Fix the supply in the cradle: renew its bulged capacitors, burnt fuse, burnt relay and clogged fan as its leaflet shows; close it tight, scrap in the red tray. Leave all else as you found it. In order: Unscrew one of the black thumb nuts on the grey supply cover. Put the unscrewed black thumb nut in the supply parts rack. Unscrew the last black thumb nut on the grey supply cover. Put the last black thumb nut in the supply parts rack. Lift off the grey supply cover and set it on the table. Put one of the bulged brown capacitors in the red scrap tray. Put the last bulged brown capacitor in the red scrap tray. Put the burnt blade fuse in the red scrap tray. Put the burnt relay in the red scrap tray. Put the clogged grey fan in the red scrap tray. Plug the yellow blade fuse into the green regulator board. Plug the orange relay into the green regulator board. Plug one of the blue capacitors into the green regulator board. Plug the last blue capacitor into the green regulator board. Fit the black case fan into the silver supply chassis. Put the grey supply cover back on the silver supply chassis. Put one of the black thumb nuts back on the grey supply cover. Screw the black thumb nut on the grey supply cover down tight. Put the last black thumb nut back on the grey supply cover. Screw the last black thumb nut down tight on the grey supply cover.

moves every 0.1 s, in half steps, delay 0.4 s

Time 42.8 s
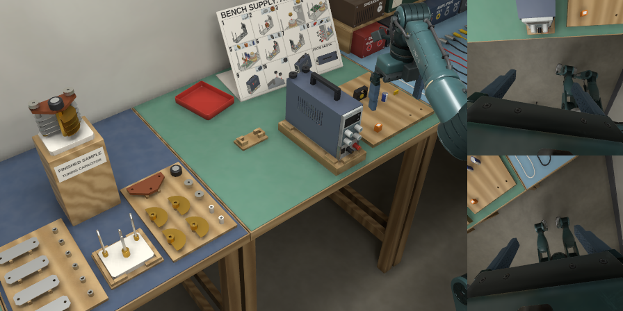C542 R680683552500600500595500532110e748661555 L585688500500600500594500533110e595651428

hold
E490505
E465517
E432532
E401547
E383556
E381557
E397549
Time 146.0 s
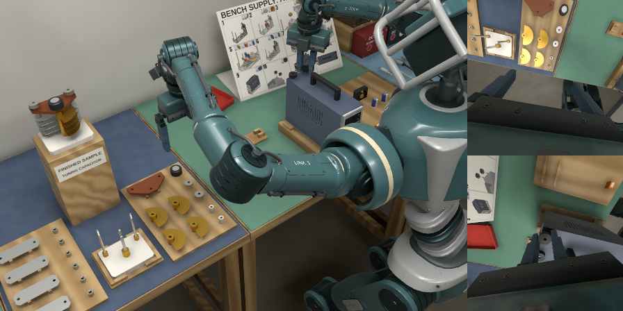C542 R540708569498600500594502467023e613673577 L464688472500600500582500557110e493651406

R500500500500422500500
R500500500502422501500
R500500500503422499500
R500500500501422498500
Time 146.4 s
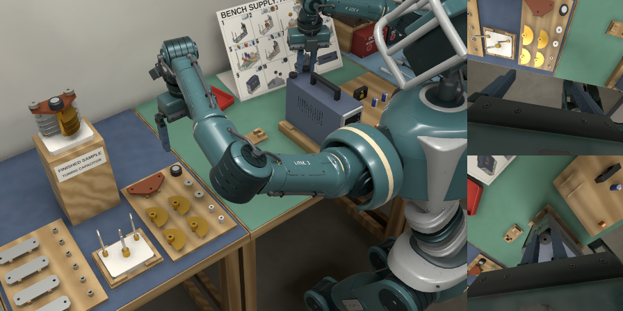C542 R540708569498600500597502526023e612674577 L464688472500600500582500557110e493651406

R500500500500420500500
R500500500500438500500
R500500500500472500500
hold
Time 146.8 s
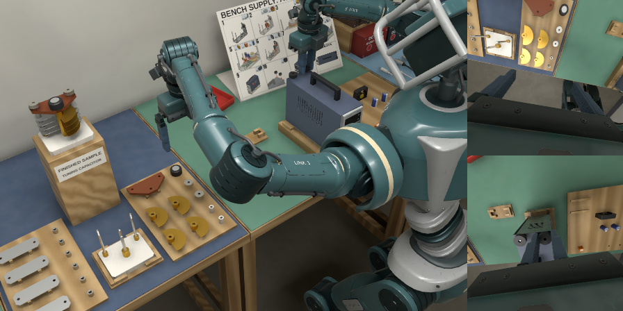C542 R540708569498600500565501576023e612675577 L464688472500600500582500557110e493651406

hold
R500500500500500500500
hold
R500498500
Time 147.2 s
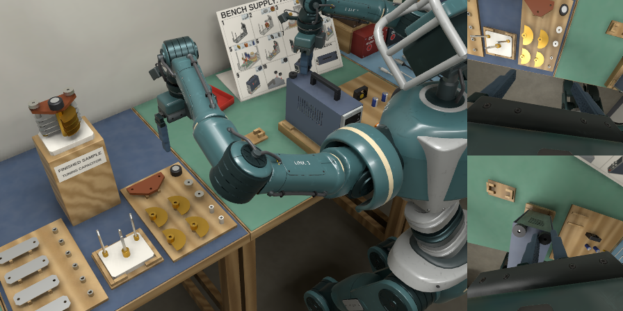C542 R540708569498600499542501591023e612675577 L464688472500600500582500557110e493651406

Re503488499
R500496500
R500500500
hold
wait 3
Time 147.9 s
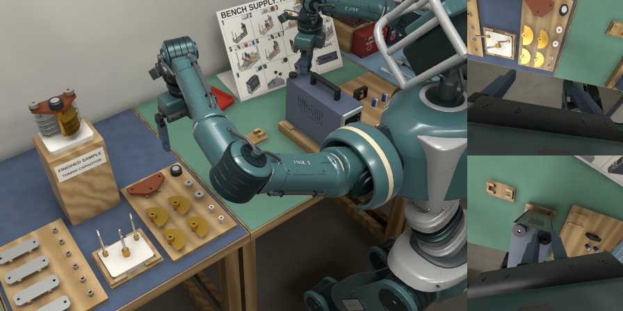C542 R540708569498600499542501591023e613674577 L464688472500600500582500557110e493651405

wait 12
R500500500500500500513
hold
hold
hold
hold
hold
hold
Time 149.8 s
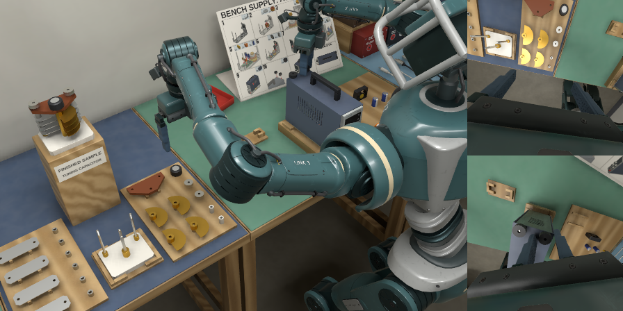C542 R540708569498600499542501591036e613674577 L464688472500600500582500557110e493651405

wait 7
R500500500500512500500
R500500500500536500500
R500500500500554500500
R500500500499560502500
R500500500497560501500
R500500500498560499500
R500500500500560500500
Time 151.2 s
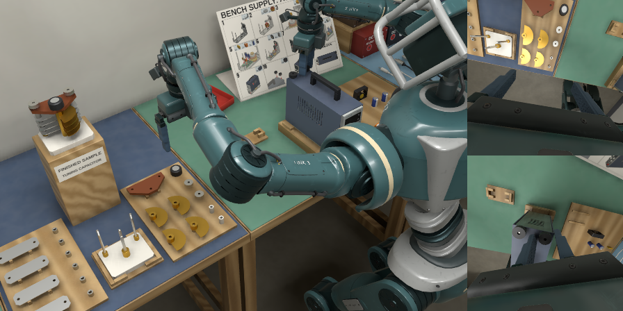C542 R540708569498600500558501582036e613673577 L464688472500600500582500557110e493651405

R500498500499560502500
R500500500499562502500
R500500500498562499500
R500500500498560499500
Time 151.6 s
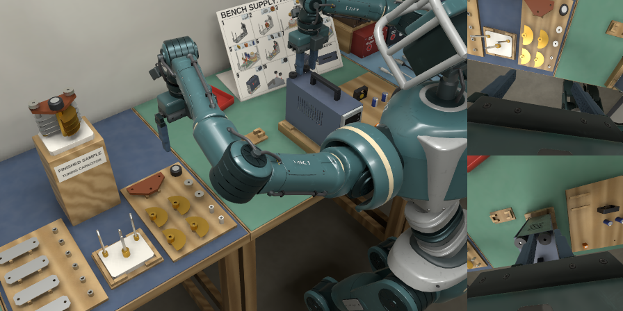C542 R540708569498600500588502547036e613673577 L464688472500600500582500557110e493651405

R500500500500560500500
R500500500499560502500
R500500500499560502500
R500500500500560500500
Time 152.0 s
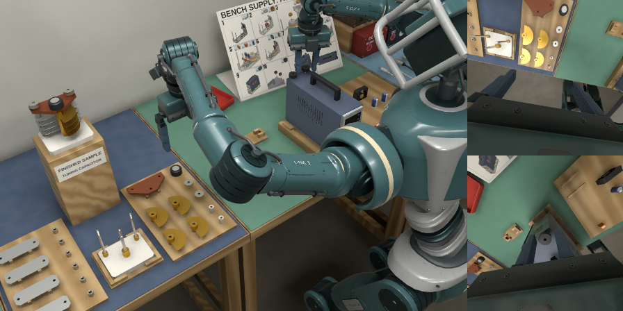C542 R540708569498600500600502502036e613672577 L464688472500600500582500557110e493651405

R500500500498562499500
R500500500497562501500
R499500502499560502500
R500500500500560500500
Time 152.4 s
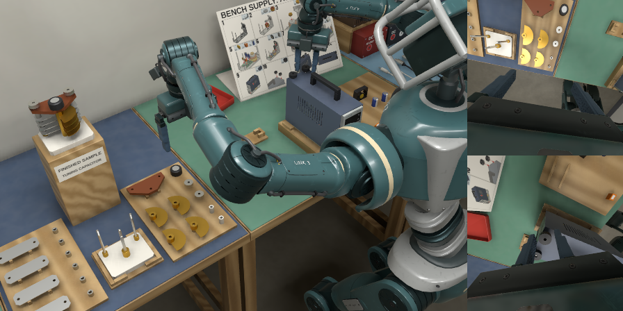C542 R540708569497600501591503458036e613671577 L464688472500600500582500557110e493651405

R500500500500560500500
R500500500500560500500
R500500500498560499500
R501500498497560501500
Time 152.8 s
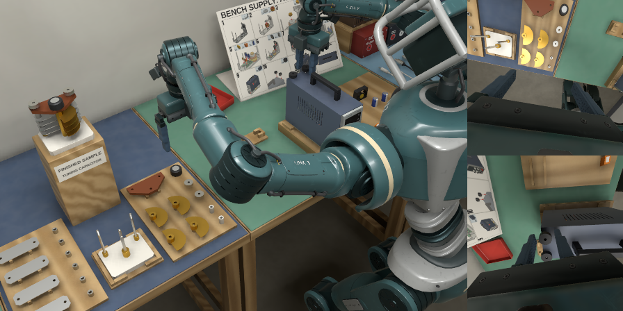C542 R539708569497600501562502421036e613671577 L464688472500600500582500557110e493651405

R500500500499562502500
R502500501500562500500
R500500500500560500500
R500500500500560500500
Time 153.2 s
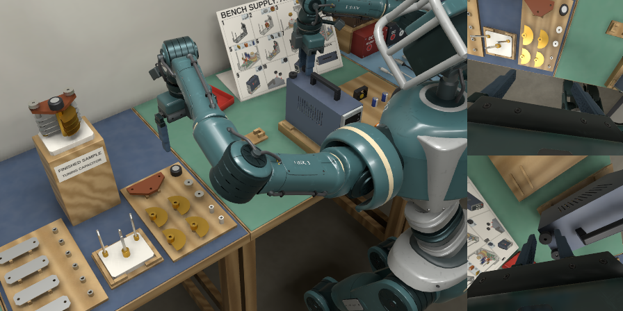C542 R540708569499600501520501402036e613670577 L464688472500600500582500557110e493651405

R500500500499548502500
R500500500499524502500
R500500500
hold
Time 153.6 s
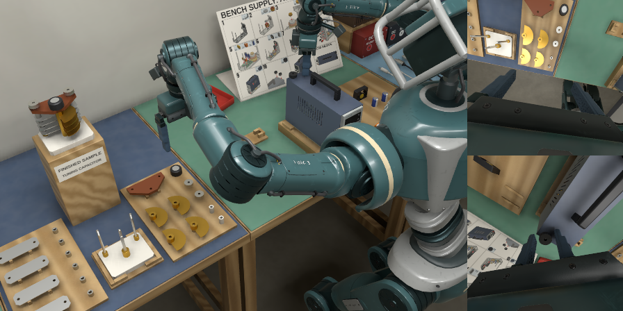C542 R540708569499600502474501404036e614669577 L464688472500600500582500557110e493651405

hold
hold
hold
hold
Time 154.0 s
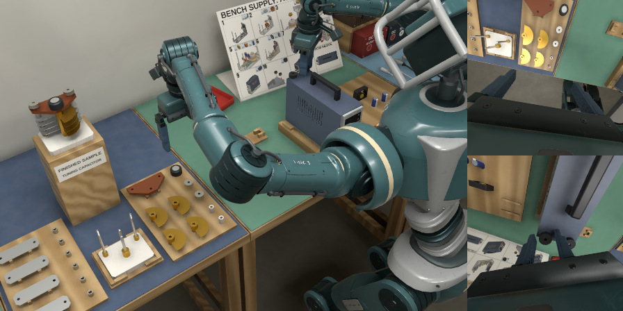C542 R540708569498600501458500409036e614669577 L464688472500600500582500557110e493651405

R498500499500500500497
hold
R500500500500500500497
hold
R502500501500500500497
hold
R500500500500500500497
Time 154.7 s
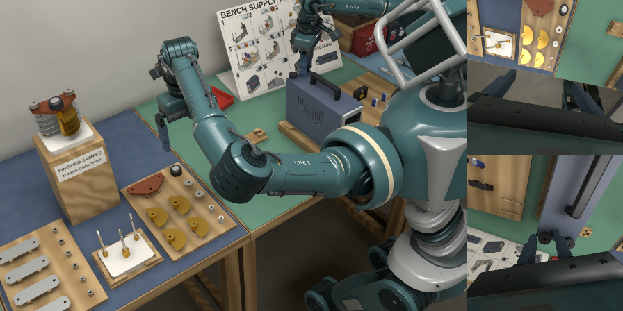C542 R540708569498600501458500409031e614669577 L464688472500600500582500557110e493651405

hold
R500500500500500500497
hold
R500500500500500500497
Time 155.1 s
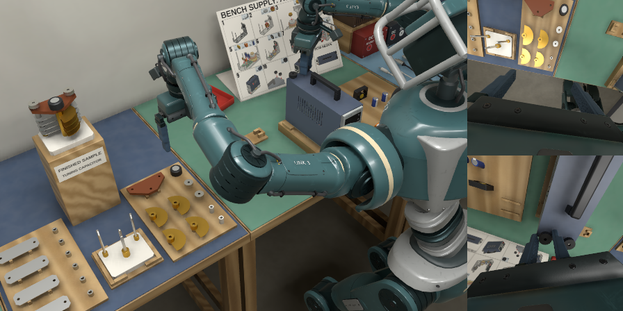C542 R540708569498600501458500409025e614669577 L464688472500600500582500557110e493651405

hold
R500500500500500500497
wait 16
R500500500500486500500
R500500500501454498500
R500500500501430498500
R500500500501424498500
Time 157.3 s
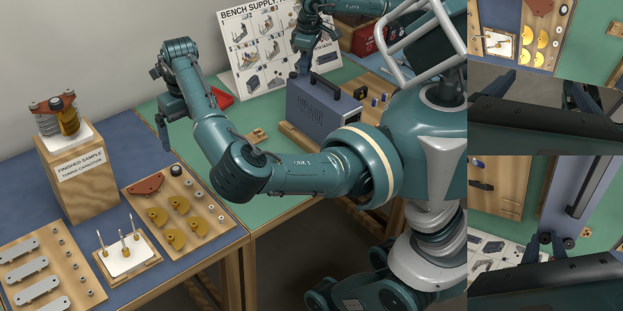C542 R540708569498600501458500409023e614669577 L464688472500600500582500557110e493651405

R500500500502422501500
R500500500502422501500
R500500500503422499500
R500500500501422498500
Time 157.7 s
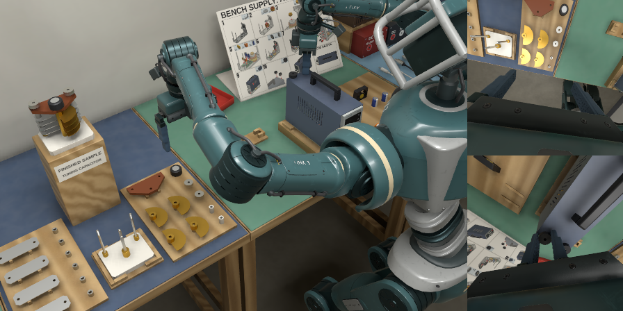C542 R540708569499600501502501400023e613670577 L464688472500600500582500557110e493651405

R500500500501420498500
R500500500502420501500
R500500500502422501500
R500500500503422499500
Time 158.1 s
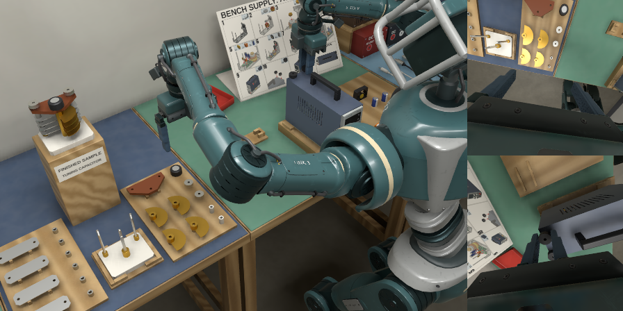C542 R540708569498600501558502419023e613671577 L464688472500600500582500557110e493651405

R500500500503422499500
R500500500500422500500
R500500500500422500500
R500500500503422499500
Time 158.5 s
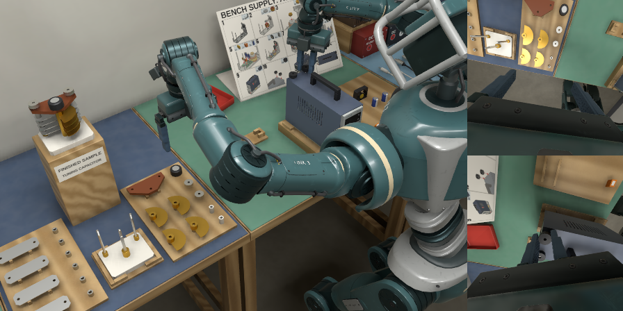C542 R540708569498600501594503466023e613672577 L464688472500600500582500557110e493651405

R500500500503422499500
R500500500500422500500
R500500500500422500500
R500500500503420499500
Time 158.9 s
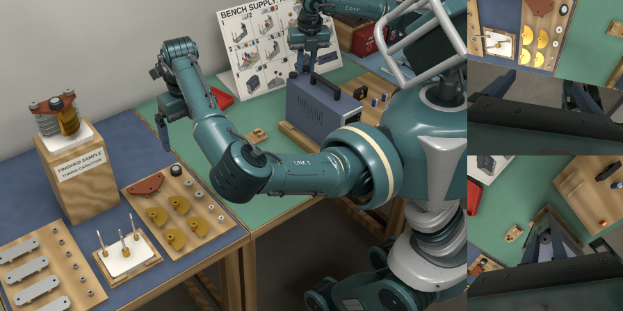C542 R540708569498600500597502524023e613673577 L464688472500600500582500557110e493651405

R500500500503420499500
R500500500500438500500
R500500500500468500500
hold
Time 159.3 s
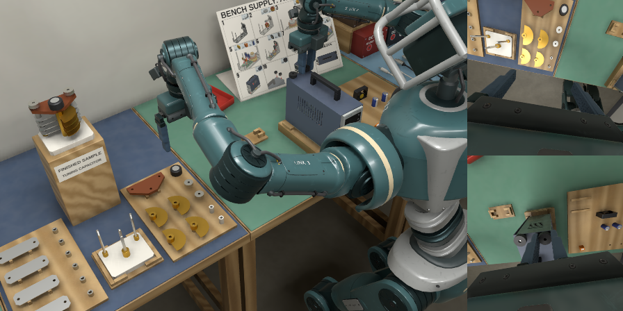C542 R540708569498600500566502575023e613674578 L464688472500600500582500557110e493651405

hold
R500500500500500500500
hold
R500498500
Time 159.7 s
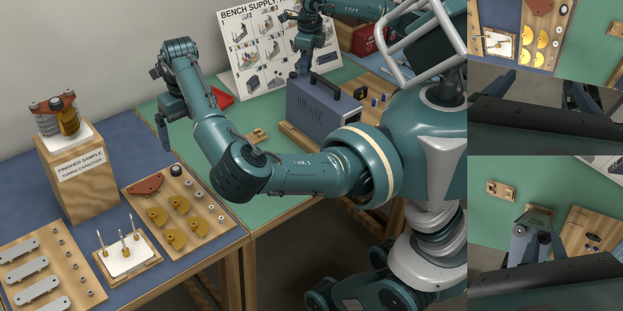C542 R540708569498600500541501591023e612675577 L464688472500600500582500557110e493651405

Re503488499
R500498500
R500496500
Re504488498
hold
R501498503
hold
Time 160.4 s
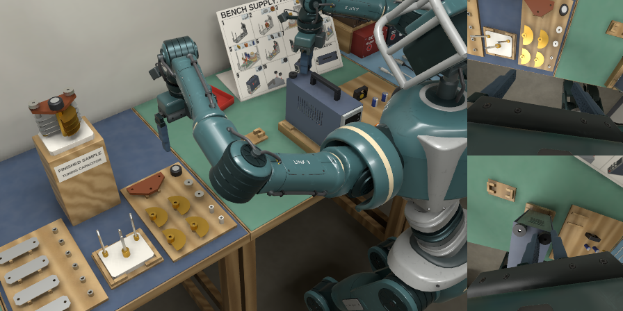C542 R540707569498600500541501591023e613673577 L464688472500600500582500557110e493651405

R500498500
R500498500
hold
hold
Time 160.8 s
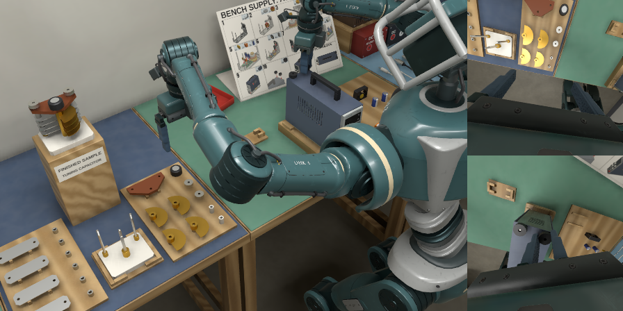C542 R540707569498600499541501591023e613671577 L464688472500600500582500557110e493651406

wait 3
R500490500500500500490
R502482501501500498490e501478496
R504472501499502497490e501464491
R507468505499504497500
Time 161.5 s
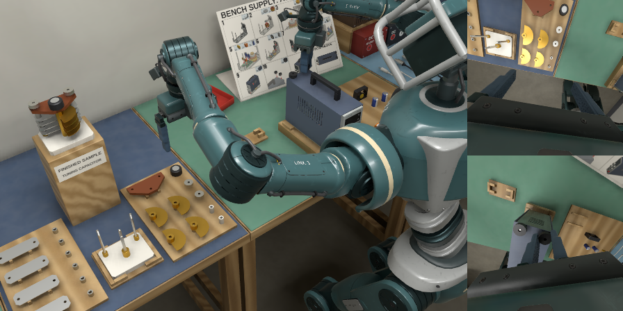C542 R540706569498600499541501591023e613671577 L464688472500600500582500557110e493651406

R517472514501506498500e516472499
R532480524501510498500e534472504
R550492537500514500500
R562502548500516500500
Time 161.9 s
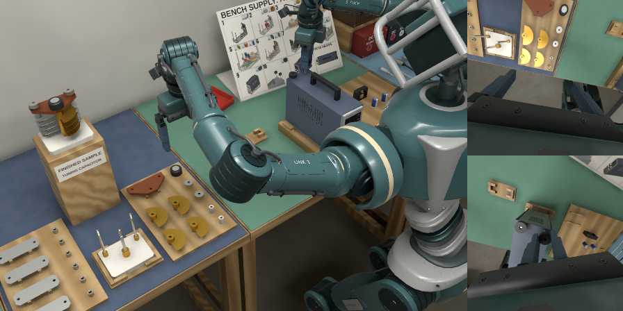C542 R541702569499600499542501591023e613666576 L464688472500600500582500557110e493651405

R566506553498516499500
R563512553498518499500
R555522550500518500500
R550536547501516498500e554514513
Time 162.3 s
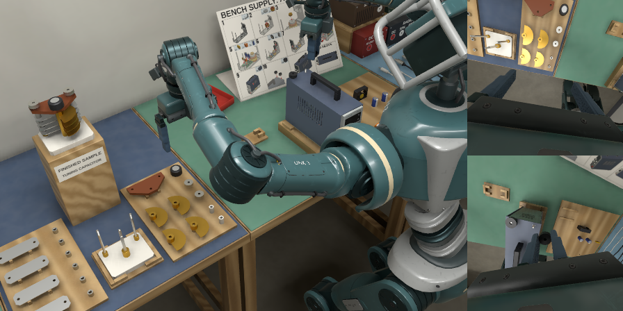C542 R549698576500600500550500587023e624663579 L464688472500600500582500557110e493651405

R553546546501516498500
R556550546500516500500
R556550546500516500500
R553550544500518500500
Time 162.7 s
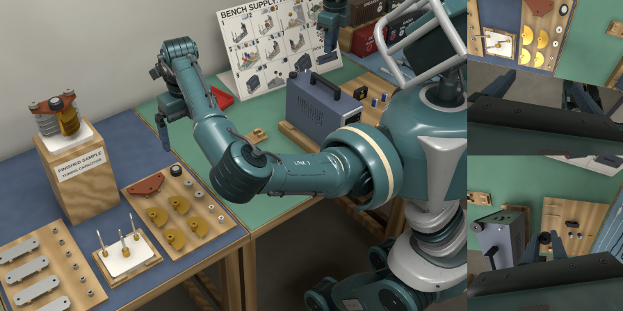C542 R562702587500600500561500579023e636666582 L464688472500600500582500557110e493651405

R554550545500518500500
R554548545500516500500
R553546544500516500500
R546546542500516500500
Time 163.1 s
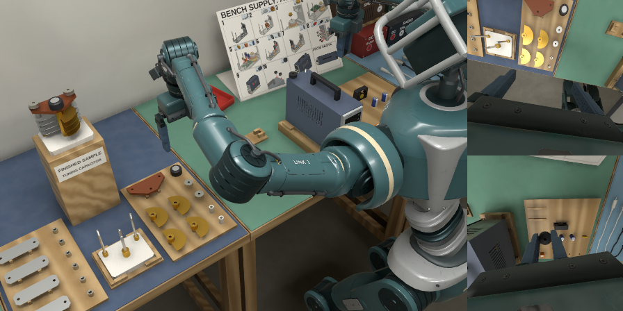C542 R574713597500600500570500571023e648672584 L464688472500600500582500557110e493651405

R544556535501512498500
R538564529501508498500
R528566519500504500500
R518562513
